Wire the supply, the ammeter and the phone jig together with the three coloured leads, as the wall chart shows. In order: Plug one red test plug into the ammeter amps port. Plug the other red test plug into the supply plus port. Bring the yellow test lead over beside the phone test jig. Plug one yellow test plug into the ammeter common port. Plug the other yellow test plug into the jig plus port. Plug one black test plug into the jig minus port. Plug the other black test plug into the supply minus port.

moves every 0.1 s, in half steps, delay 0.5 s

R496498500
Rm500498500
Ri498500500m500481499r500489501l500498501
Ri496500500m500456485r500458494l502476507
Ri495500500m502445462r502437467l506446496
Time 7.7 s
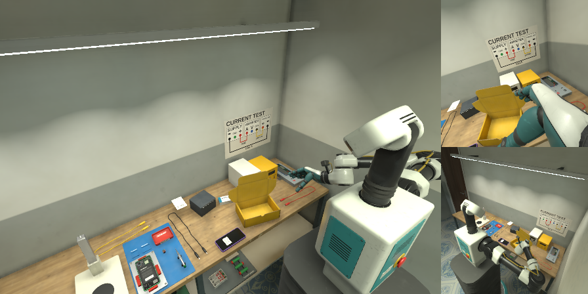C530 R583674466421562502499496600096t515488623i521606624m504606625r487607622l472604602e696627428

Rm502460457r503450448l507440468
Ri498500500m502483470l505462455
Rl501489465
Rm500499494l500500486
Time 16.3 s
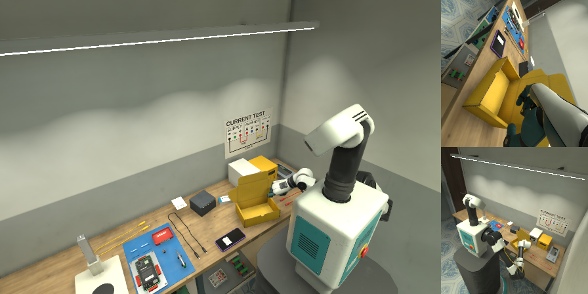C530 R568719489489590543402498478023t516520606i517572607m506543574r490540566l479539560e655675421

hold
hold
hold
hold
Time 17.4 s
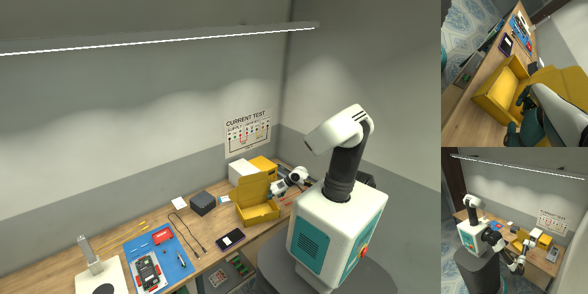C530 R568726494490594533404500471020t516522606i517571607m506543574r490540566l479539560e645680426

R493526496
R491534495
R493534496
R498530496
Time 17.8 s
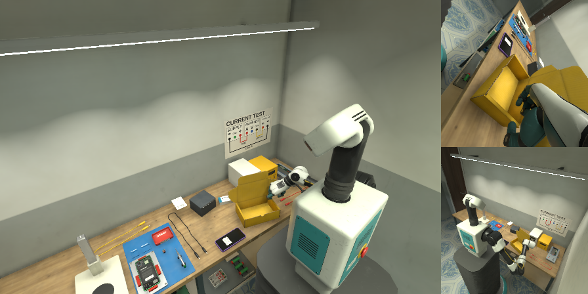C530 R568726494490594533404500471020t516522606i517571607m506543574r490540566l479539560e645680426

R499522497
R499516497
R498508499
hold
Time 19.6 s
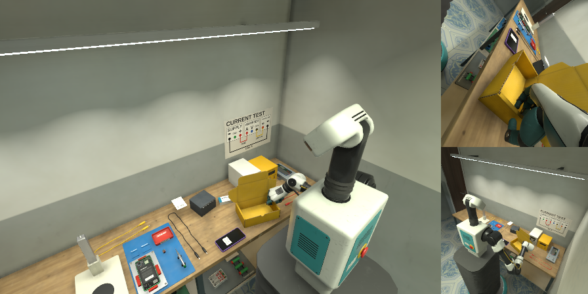C530 R567737493490594533404500471009t517529607i518562608m506543574r490540566l479539560e639686422

Rt501503498i501496497m500500499r500500499l500500499
Rt501508495i502491494m500500497r500500497l500500497
Rt502511494i503487492
Rt501511494m500500497r500500497l501501497
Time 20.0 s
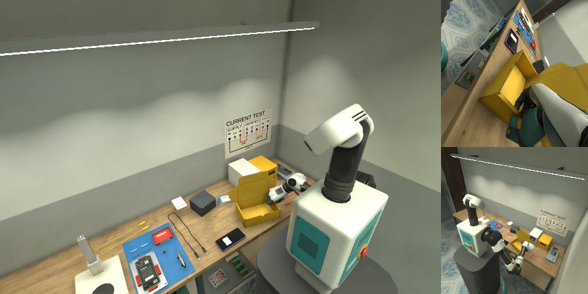C530 R567737493490594533404500471002t517533607i518555609m506543574r490540566l479539560e639686422

Rt501512494i503487492m500500497r500500497l501501498
Rm500500497r500500497l501501498
Rm500500497r500500497l500500498
hold
Rm500500497r500501497l500500498
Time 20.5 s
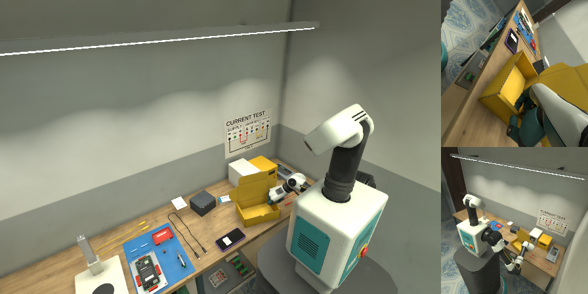C530 R567737493490594533404500471000t518534606i519555608m506544571r490540563l479540557e639686422

R497498501
R491496504m500500497l500501498
R482494510500498500500m500501498r499501498
R466492521
R451490531500496500500
R437494530501494498500m500501499r500502499
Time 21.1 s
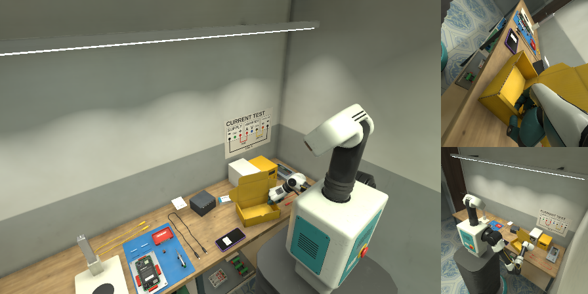C530 R567737493490594533404500471000t517534606i519554609m507544566r490541558l479540553e639686422

R430496523501492498500
R426496514500490500500
R426496506500490500500
R427496498500488500500
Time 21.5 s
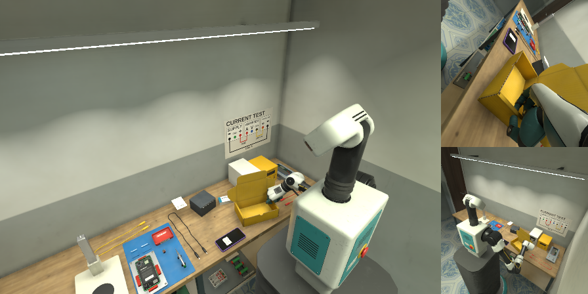C530 R563736496489594532405499470000t517534606i519554609m507545564r490542556l478541551e630689424

R426496490501488498500
R426496483501486498500
R426496479500488500500
R429496474502488501500
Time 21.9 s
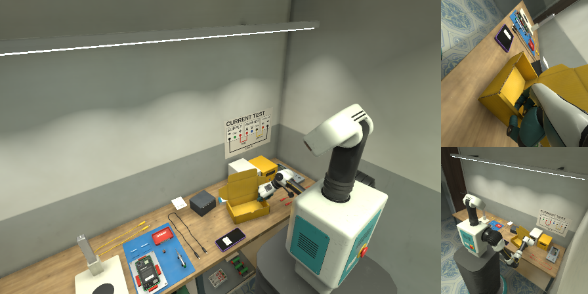C530 R551736500488594532406500465001t518534606i519554609m507545563r490543556l478541551e617692427

R433496471502488501500
R435498468500490500500
R442498469500492500500
R457502471
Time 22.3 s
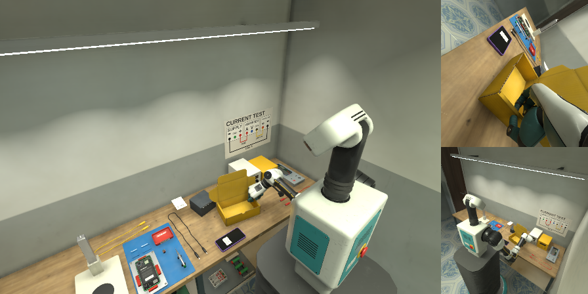C530 R536736499486594531410500457001t518534606i519554609m507545563r490543556l478541551e600693428

R472502481500496500500
R487500490
hold
hold
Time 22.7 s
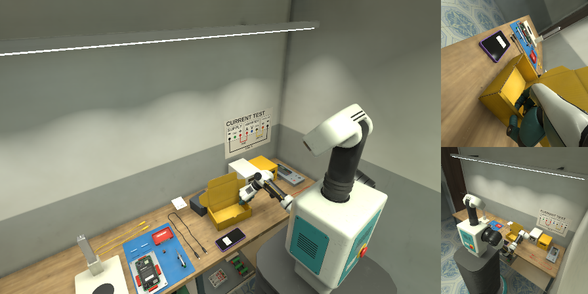C530 R521736493483594529413500450001t518534606i519554609m507545563r490543556l478541551e585693424

hold
hold
R500498496
hold
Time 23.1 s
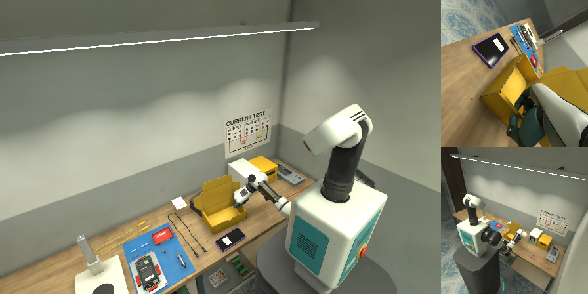C530 R516737490482594529415500448001t518534606i519554609m507545563r490543556l478541551e582693423

R502498497
R502498497
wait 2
R499496497t500509495i502489493
R498496496t500503499i501496498
Rt500499500i500501500
R499494497t500496500i498503500
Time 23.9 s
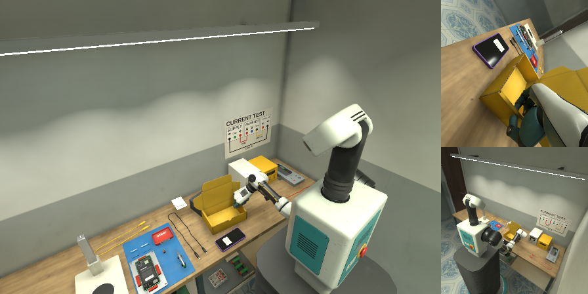C530 R516737490482594529415499448001t518534606i519554609m507545563r490543556l478541551e582693423

R499486497t500495500i499505500
R499476497t499491501i498513499m500499505r500498504l500499502
R501458498t499496500i498510499m500498507l500498505
R503446499500502500500t500500499i499505499m500498507r500498507l500499504
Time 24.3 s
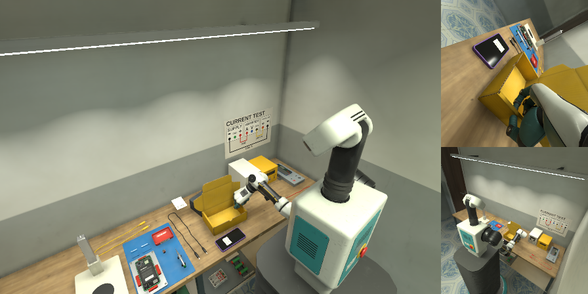C530 R516737490482594529415500448001t518534607i520555609m507545563r490543556l478541551e582693423

R519446500497510501500t500502499m500500506r500500504
R535456500492518502500m500500504r500500504l501500502
R557470502486526503500m500500503r500500502
R569480507484530504500r500500502l500500502
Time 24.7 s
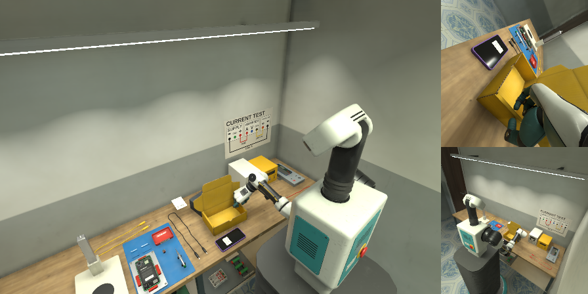C530 R516733490482594529415500448015t517526607i517566608m507544567r490541559l478540554e582693423

R576488509482534503500r500500502l500500502
R573488514482534503500
R570490517481536505500r500499501
R567492520481536505500l501499501
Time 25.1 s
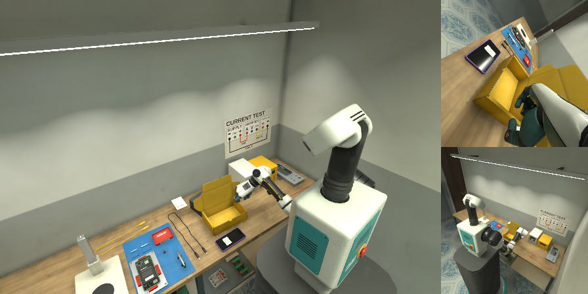C530 R522724490484595526410496457012t517527606i517566608m507543573r490541564l479540557e589694424

R565496523481536505500
R563498527482536503500
R561502530484536504500
R557506533484534504500
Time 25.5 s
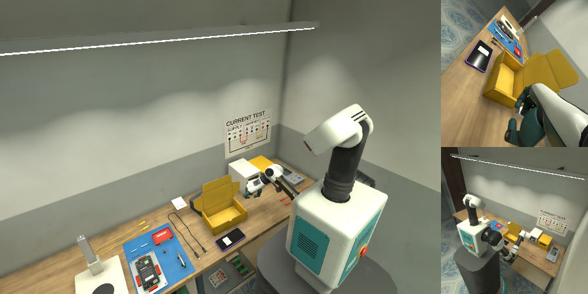C530 R537722493486598517402490481012t517528606i517566608m507543574r490541566l478540559e607694426

R556508534482536506500
R555508536482536506500
R556510534482536503500
R555512533484536504500
